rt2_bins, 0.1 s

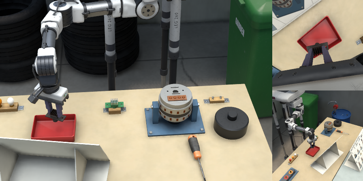R 692 -374 99, 0 1 -100, -44 -90 -1, 29. Base. Camera 1876 -158 1261, -74 5 -67, 8 100 0

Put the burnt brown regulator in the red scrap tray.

0 128 127 128 128 128 128 255 128 128 128
